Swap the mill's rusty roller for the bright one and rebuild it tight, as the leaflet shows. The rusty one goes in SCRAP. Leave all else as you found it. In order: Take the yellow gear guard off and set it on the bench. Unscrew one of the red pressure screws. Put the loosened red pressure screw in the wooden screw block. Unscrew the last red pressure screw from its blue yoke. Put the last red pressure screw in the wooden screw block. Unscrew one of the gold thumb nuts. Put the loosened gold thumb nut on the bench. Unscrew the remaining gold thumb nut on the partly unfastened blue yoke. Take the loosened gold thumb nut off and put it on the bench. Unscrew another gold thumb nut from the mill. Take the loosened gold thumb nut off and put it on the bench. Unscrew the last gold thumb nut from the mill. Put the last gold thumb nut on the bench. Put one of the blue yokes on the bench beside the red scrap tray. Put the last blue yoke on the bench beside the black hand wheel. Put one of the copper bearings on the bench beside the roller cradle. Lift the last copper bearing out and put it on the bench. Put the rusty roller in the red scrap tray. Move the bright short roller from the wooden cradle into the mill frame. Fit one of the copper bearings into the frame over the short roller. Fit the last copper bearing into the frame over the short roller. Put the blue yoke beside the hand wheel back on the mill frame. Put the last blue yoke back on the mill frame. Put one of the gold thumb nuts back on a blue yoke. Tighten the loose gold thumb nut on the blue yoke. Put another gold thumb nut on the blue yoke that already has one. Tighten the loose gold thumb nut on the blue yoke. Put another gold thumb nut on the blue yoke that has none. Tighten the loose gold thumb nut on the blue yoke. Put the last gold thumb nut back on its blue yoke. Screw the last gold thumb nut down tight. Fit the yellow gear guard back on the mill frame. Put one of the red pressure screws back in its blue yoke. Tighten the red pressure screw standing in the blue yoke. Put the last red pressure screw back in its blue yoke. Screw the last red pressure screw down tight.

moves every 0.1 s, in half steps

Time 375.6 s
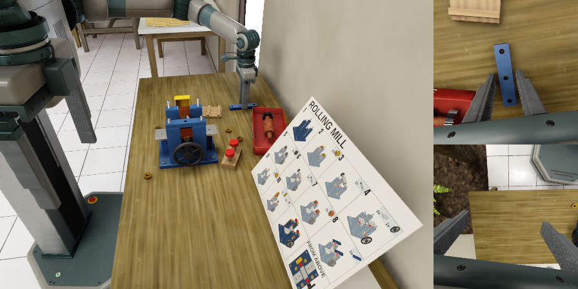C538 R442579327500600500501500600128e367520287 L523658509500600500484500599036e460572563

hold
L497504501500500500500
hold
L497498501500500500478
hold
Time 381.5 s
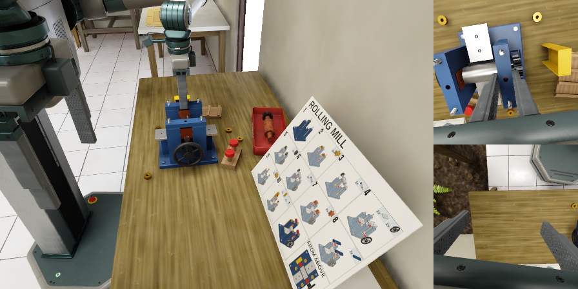C538 R442579327500600500501500600128e367520287 L469621447500600500484500599024e473550532

hold
hold
L499498502500500500512
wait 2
L496498502
L496492502
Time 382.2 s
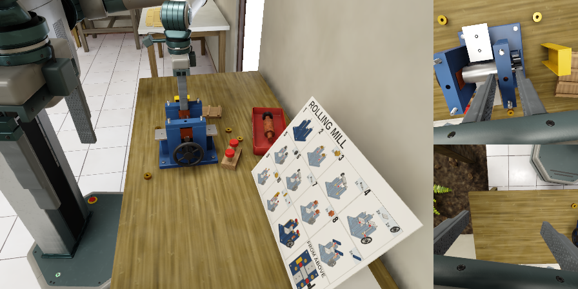C538 R442579327500600500501500600128e367520287 L469621447500600500484500599036e474550532

L496476502
L489458498500514500500
L471440486500548500500
L453436473500584500500
L439446462500614500500
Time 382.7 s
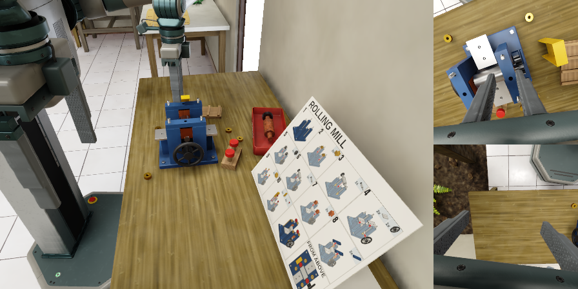C538 R442579327500600500501500600128e367520287 L465612445500600500513500599036e474546530

L434464458500630500500
L436484452500638500500
L439498449500640500500
L444508445500640500500
L449516441500640500497
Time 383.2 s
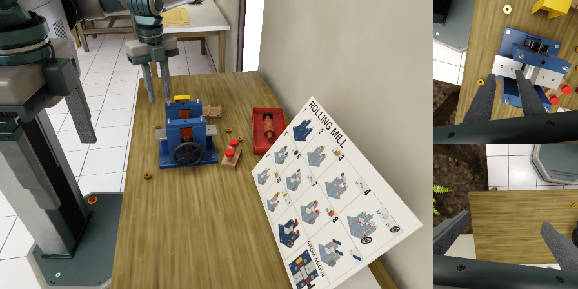C538 R442579327500600500501500600128e367520287 L453610434500600500589500545036e476546517

L452524438500640500497
L459532435500640500500e503532419
L464540433500640500500
L469552429500640500500
L473566427499640502500
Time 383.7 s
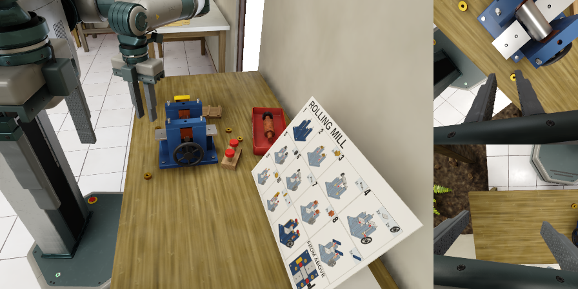C538 R442579327500600500501500600128e367520288 L445618420500600501587500450033e476553500

L478584425497636501500
L484606428497628501500
L488620436498610499500
L494628450498584499500
L496622467498558499500
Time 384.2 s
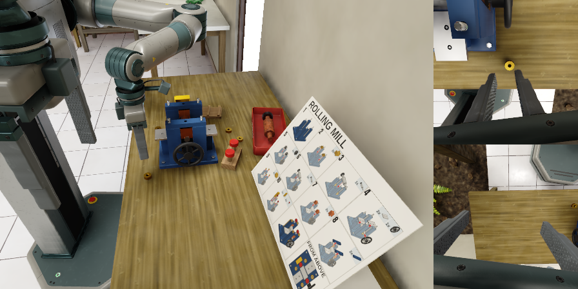C538 R442579327500600500501500600128e367520288 L443640406499600501525501403033e474568486

L497602485498532499500
L499572495
L498538499
hold
hold
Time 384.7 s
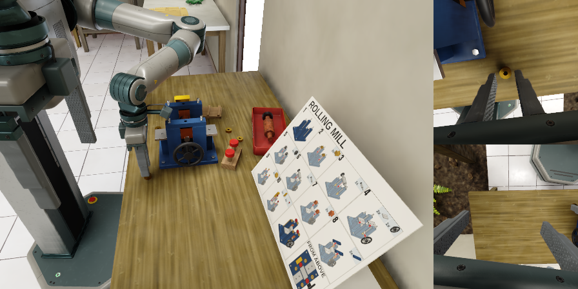C538 R442579327500600500501500600128e367520288 L442652405500600500516500401033e473577484

hold
L501514503
L501528503e497512501
L500540504
L499540502
L497530501
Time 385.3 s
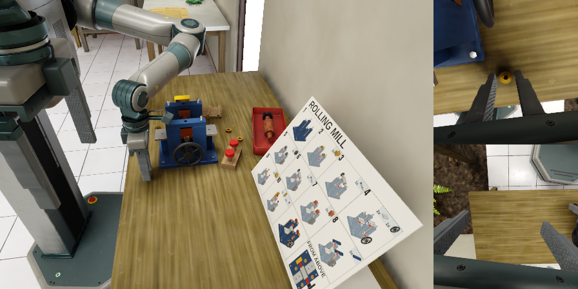C538 R442579327500600500501500600128e367520288 L443658405500600500516500401033e472580484

hold
hold
hold
L498498503498500499479
hold
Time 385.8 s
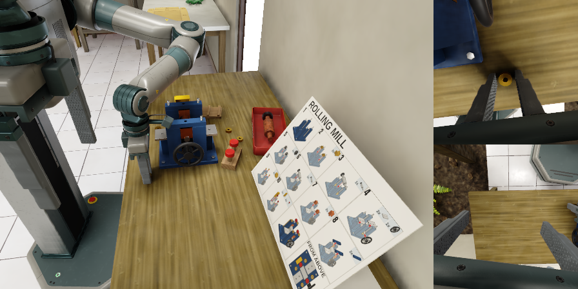C538 R442579327500600500501500600128e367520287 L443660405500600500516500401022e472581484

hold
hold
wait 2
L499480502
L499458502500498500500
L500426507500482500500
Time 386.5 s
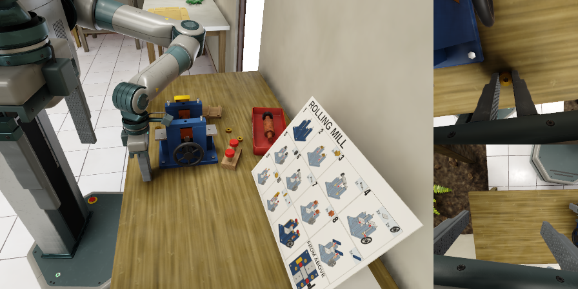C538 R442579327500600500501500600128e367520288 L443658405500600499516499401022e472580484

L499404513500462500500
L500388523500424500500
L503384532502392501500
L507394536502370501500
L509406537502360501500
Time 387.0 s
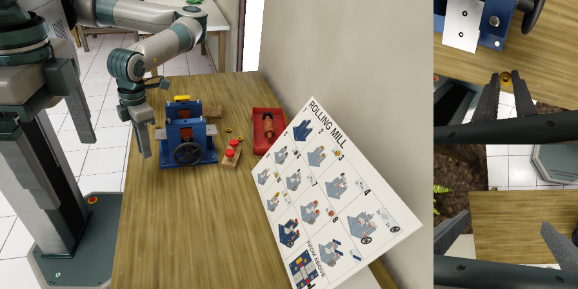C538 R442579327500600500501500600128e367520287 L443639408500600499556499417022e475570489

L511420536502356501500e508458530
L512430535500354500500e506458526
L514438531500354500500
L516444528500354500500
L518448524500354500500
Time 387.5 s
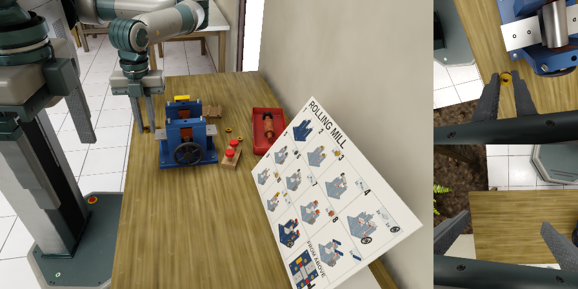C538 R442579327500600500501500600128e367520287 L446624415500600500600500504022e476562495

L522452522500354500500
L523456520500354500500
L525460517500354500500
L527462513500354500500
L530466512500354500500
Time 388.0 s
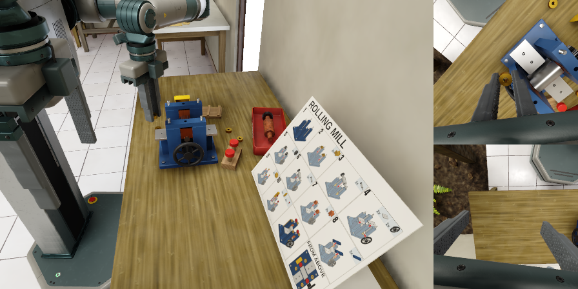C538 R442579327500600500501500600128e367520287 L452614419500600500538500592022e476555499

L532470509500354500500e500470516
L534476508500354500500e500468521
L535486504500354500500
L536496502498360499500
L528514500498394499500
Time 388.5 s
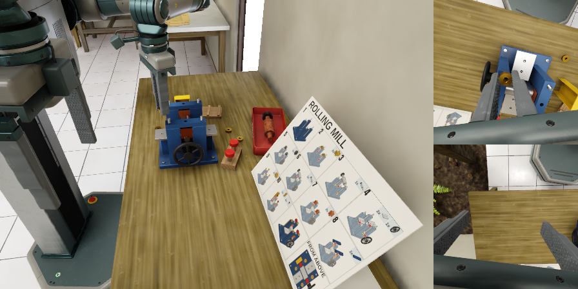C538 R442579327500600500501500600128e367520287 L459610420499600501441499580022e476549503

L518528501498434499500
L506526501
hold
hold
hold
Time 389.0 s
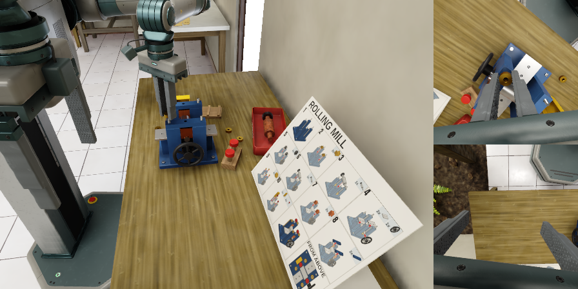C538 R442579327500600500501500600128e367520287 L461614420500600500420500560022e476551504

L498500503500498500500
hold
L499502502
L497506501
L497510501
L496512502
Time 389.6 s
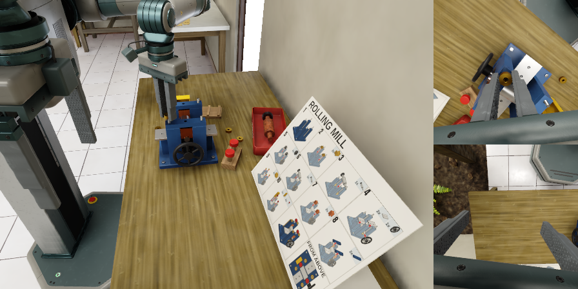C538 R442579327500600500501500600128e367520287 L461615420499600500419500559022e476552504

L498512503
L498514503
L499512502
hold
hold
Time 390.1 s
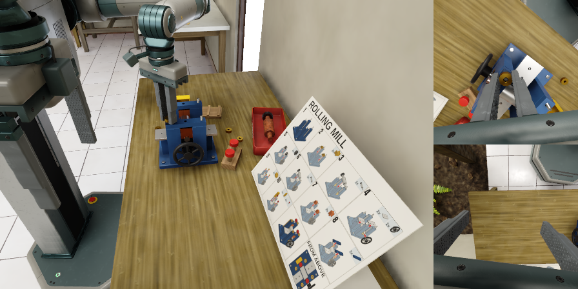C538 R442579327500600500501500600128e367520287 L461618420500600500420500559022e477554504

L497500501500546500505
L497500501500590500500
L497500501500626500500
L497500501500638500500
L497500501500642500500
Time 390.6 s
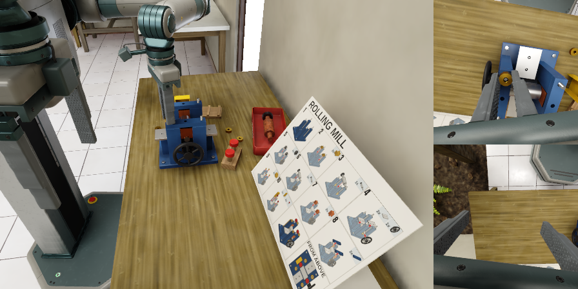C538 R442579327500600500501500600128e367520287 L461618420500600500455500589022e477555503

L497500501500644500500
L497500501500644500500e500504496
L496500502500644500500
L496500502500644500500
L496500502500644500500
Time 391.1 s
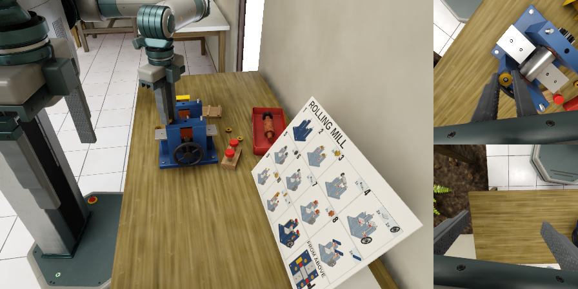C538 R442579327500600500501500600128e367519287 L461618420500600500560500580022e477556503

L496500502500644500500
L496500502500644500500
L498500503500644500500
L498500503500642500500
L498500503500642500500
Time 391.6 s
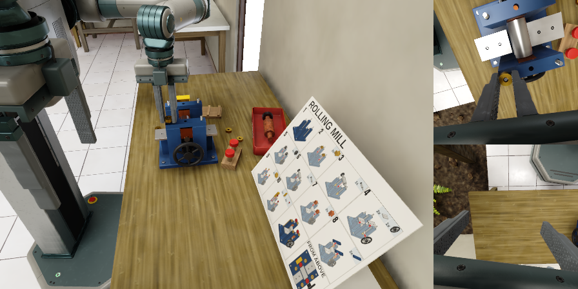C538 R442579327500600500501500600128e367519287 L461618420500600500600500491022e477558503

L498500503500642500500
L499500502500644500500
L499500502500644500500
L499500502500644500500
L499500502500642500500
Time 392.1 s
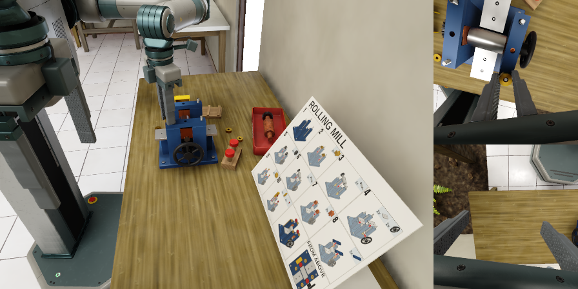C538 R442579327500600500501500600128e367519287 L461618420500600500545500411022e477559503

L499500502500642500500
L499500502500642500500
L499500502500644500500
L499500502500644500500e501496498
L499500502500644500500
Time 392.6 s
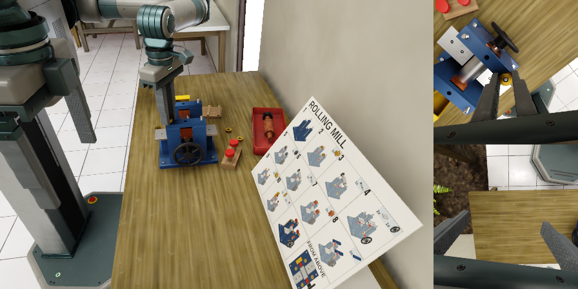C538 R442579327500600500501500600128e367520287 L461618420500600500449500414022e477559503

L499500502500642500500
L499500502500642500500
L499500502500636500500
L497500501500598500500
L497500501500554500500
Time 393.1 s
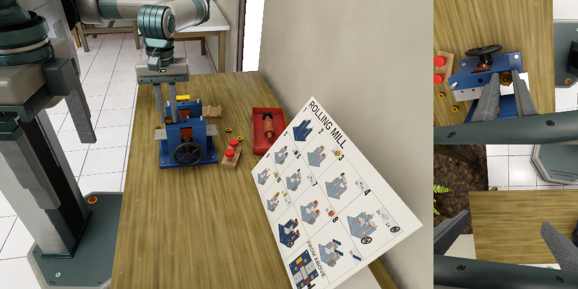C538 R442579327500600500501500600128e367520287 L461618420500600500400500492022e477560503

L497500501500520500500
hold
hold
hold
L499498502
hold
hold
hold
L499498502500500500500
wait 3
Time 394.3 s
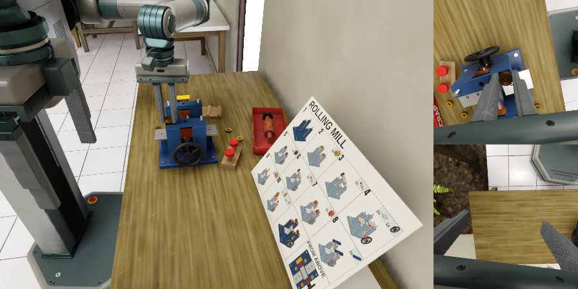C538 R442579327500600500501500600128e367520287 L461618420499600500400499501022e477560503

L497498501500456500510
L497498501500412500509
L497498501500374500500
L497498501500362500500
L498498503500356500500
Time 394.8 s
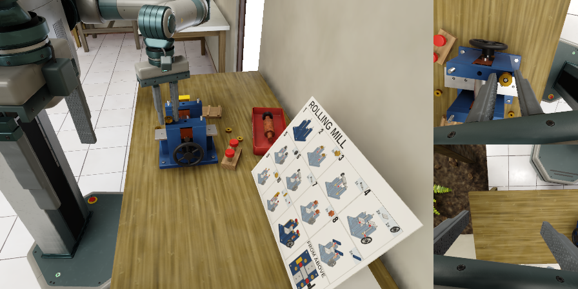C538 R442579327500600500501500600128e367520287 L461618420499600500415499447031e477560503

L498498503501354498500
L498500503501354498500
L497500501500354500500e501492498
L497498501500354500500
L499498502500354500500
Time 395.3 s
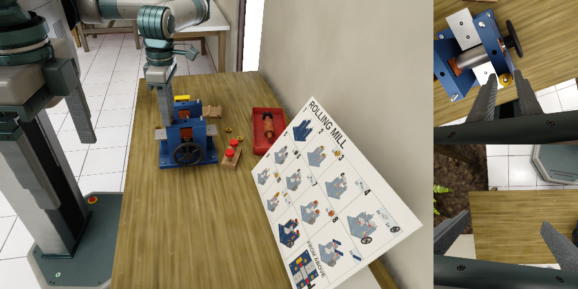C538 R442579327500600500501500600128e367520287 L461618420500600500502500400031e477559503

L499498502500354500500
L499498502500354500500
L498498503500354500500
L498498503500356500500
L496498502500356500500
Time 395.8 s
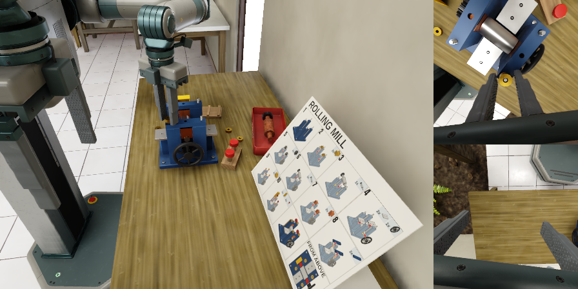C538 R442579327500600500501500600128e367520287 L461618420500600500587500450031e477558503

L497498501500354500500
L497498501500354500500e500490500
L499498502500354500500
L498498503500354500500
L498498503500354500500
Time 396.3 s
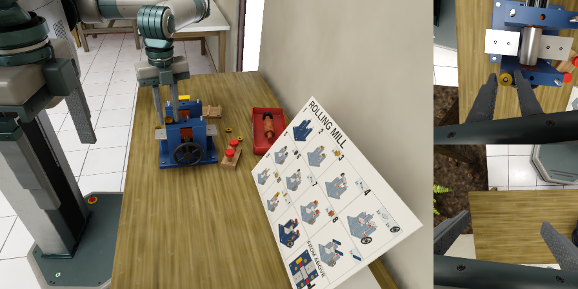C538 R442579327500600500501500600128e367520288 L461618420500600500588500548031e477557503

L496498502500354500500
L497498501500354500500
L497498501500354500500
L499498502500354500500
L498498503500356500500
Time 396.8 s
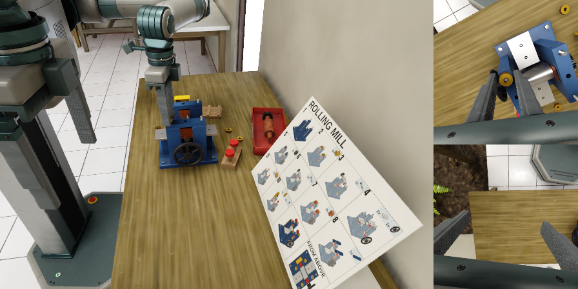C538 R442579327500600500501500600128e367520288 L461618420500600500514500599031e477556503

L498498503500358500500
L498498503500382500500
L497498501498410499500e500494500
L497498501498448499500
hold
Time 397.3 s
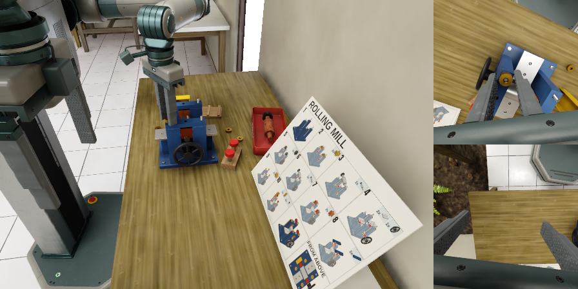C538 R442579327500600500501500600128e367520287 L461618420500600500432500574031e477555503

L498500503500492500500
L498500503500498500487
hold
hold
hold
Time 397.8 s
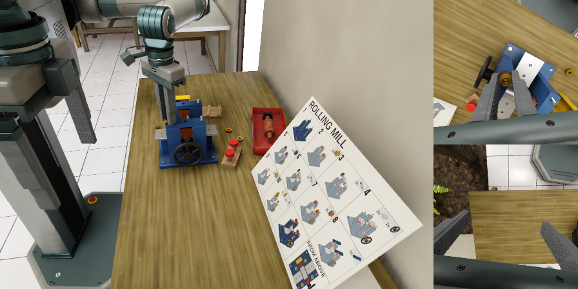C538 R442579327500600500501500600128e367520287 L461618420500600500430500571022e477555503

L499498502500506500500
L499498502500542500494
L499498502500586500500
L499498502500624500500
L499498502500642500500
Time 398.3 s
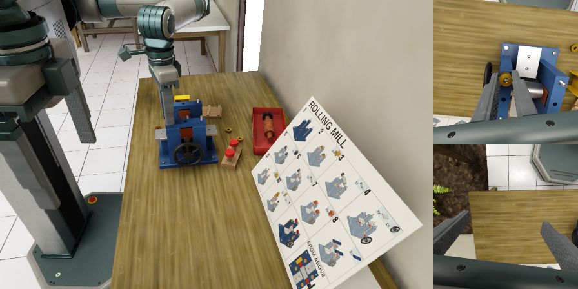C538 R442579327500600500501500600128e367520287 L461618420500600500470500595022e477555503

L499498502500646500500
L499498502500648500500e500502500
L499498502500648500500
L499498502500648500500
L499498502500648500500
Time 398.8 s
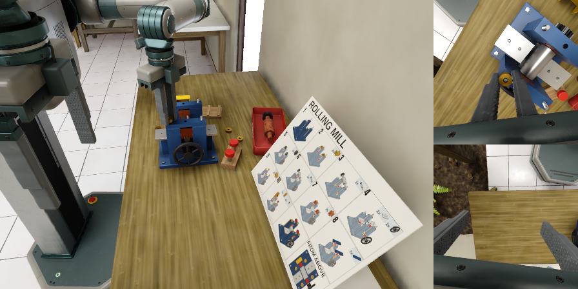C538 R441579327500600500501500600128e367520288 L461618420500600500559500581022e477556503

L499498502500648500500
L499498502500648500500
L497498501500648500500e501502498
L497498501500648500500
L497498501500648500500
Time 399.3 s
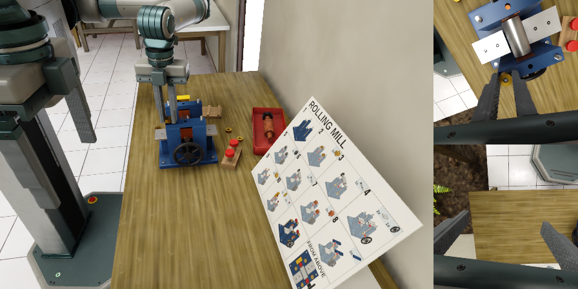C538 R442578327500600500501500600128e367519287 L461618420500600500599500490022e477558503

L497498501500648500500
L497498501500648500500
L497498501500648500500
L497498501500648500500
L497498501500648500500
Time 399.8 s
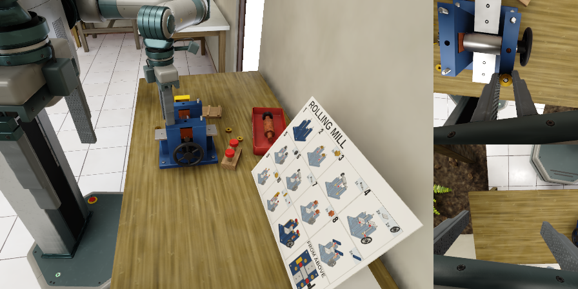C538 R442579327500600500501500600128e367520287 L461618420500600500531500405022e477559503

L497498501500648500500
L497498501500648500500
L497498501500648500500
L497498501500648500500
L497498501500648500500
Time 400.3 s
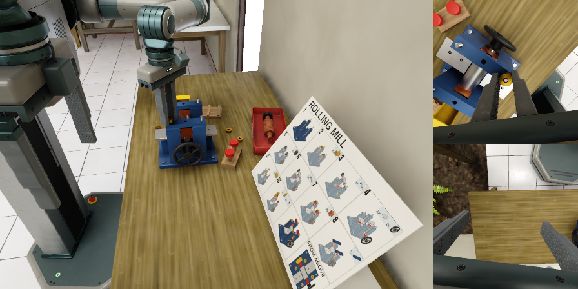C538 R442579327500600500501500600128e367520287 L461618420500600500434500425022e477560503

L496498502500648500500
L496498502500644500500
L496498502500608500500
hold
hold
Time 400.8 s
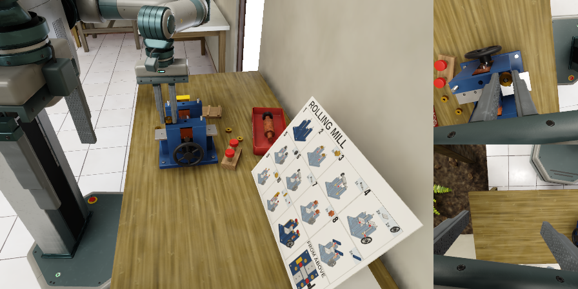C538 R442579327500600500501500600128e367520287 L461618420500600500400500493022e477560503

L497498501500506500500
hold
hold
hold
L499498502500454500510
L499498502500408500509
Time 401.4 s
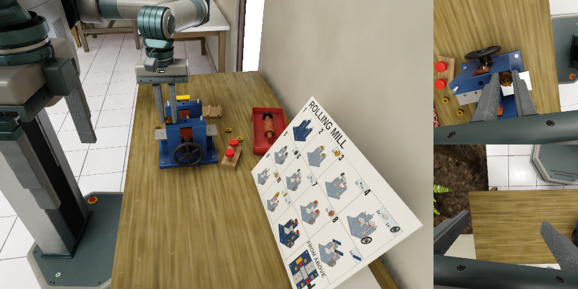C538 R442579327500600500501500600128e367519287 L461618420500600500400500490024e477560503

L498498503500370500500
L498498503500358500500
L498498503500356500500
L499498502500356500500
L497498501500354500500
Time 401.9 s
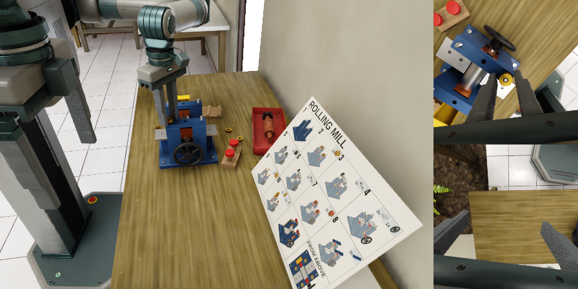C538 R442579327500600500501500600128e367519287 L461618420500600500451500413031e477561503

L497498501500354500500
L496498502500354500500e500494500
L498498503500354500500
L498498503501354498500
L499500502501354498500
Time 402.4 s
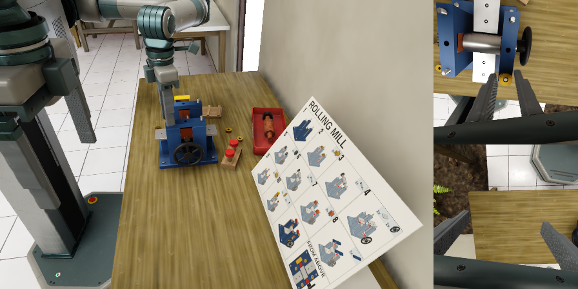C538 R442579327500600500501500600128e367519287 L461618420500600500549500413031e477560503

L499498502500354500500
L499498502500354500500
L498498503500354500500
L498498503500356500500
L497498501500356500500e500494496
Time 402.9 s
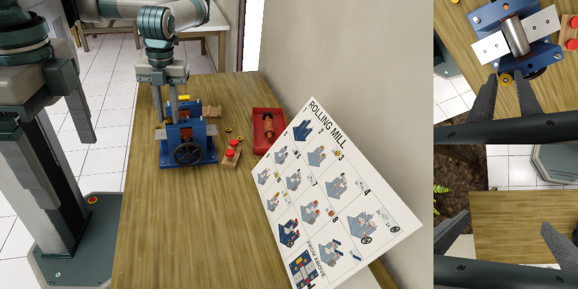C538 R442579327500600500501500600128e367519287 L461618420500600500600500497031e477561503

L497498501500354500500
L497498501500354500500
L498498503500354500500
L498498503500354500500
L498498503500354500500
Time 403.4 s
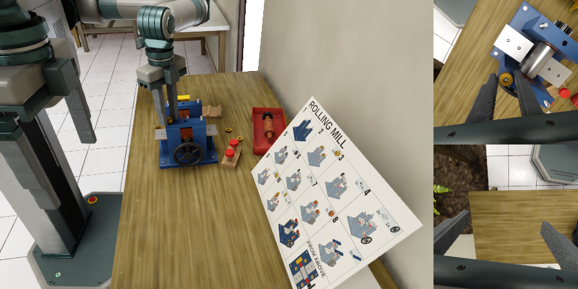C538 R442579327500600500501500600128e367520287 L461618420500600500554500584031e477560503

L497498501500354500500
L497498501500354500500
L497498501500354500500
L498498503500360500500
L498498503498384499500
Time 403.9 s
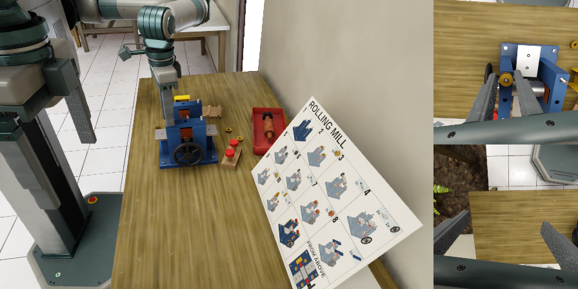C538 R442579327500600500501500600128e367520287 L461618420500600501456499590031e477560503

L498498503498416499500
L499498502498450499500
hold
L497500501500492500500
L497500501500498500487
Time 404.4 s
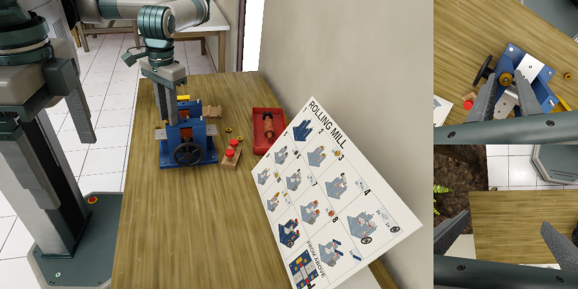C538 R442579327500600500501500600128e367520287 L461618420500600500425500566031e477560503

hold
hold
hold
L499498502500508500494
L499498502500548500500
L499498502500592500500
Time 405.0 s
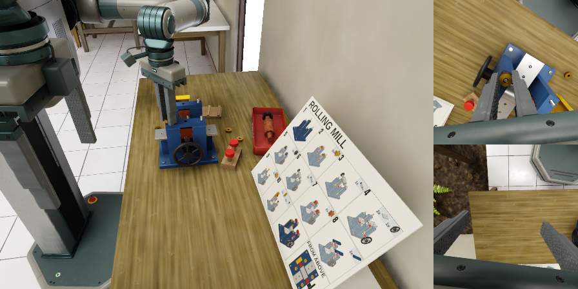C538 R442579327500600500501500600128e367520287 L461618420500600500429500571022e477560503

L499498502500628500500
L499498502500642500500
L499498502500646500500
L499498502500648500500e500496500
L499498502500648500500
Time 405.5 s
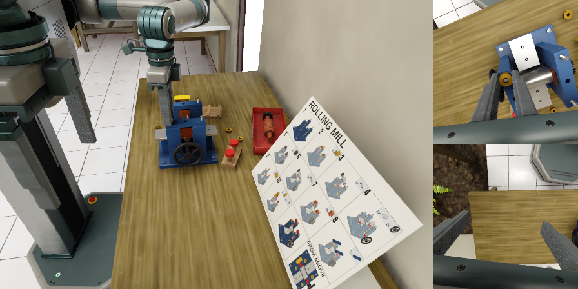C538 R442579327500600500501500600128e367520287 L461618420500600500506500600022e477561503

L499498502500648500500
L499498502498648499500
L499498502498648499500
L499498502498648499500
L499498502500648500500
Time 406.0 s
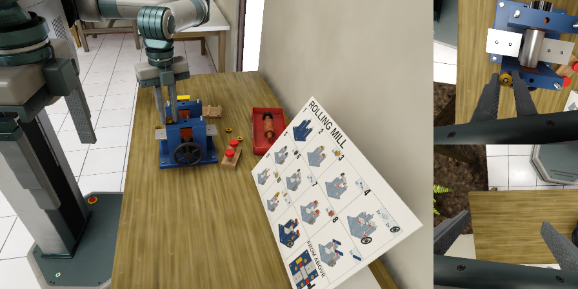C538 R442579327500600500501500600128e367519287 L461618420500600500594500535022e477560503

L497498501500648500500
L497498501500648500500
L497498501500648500500
L497498501500648500500
L497498501500648500500
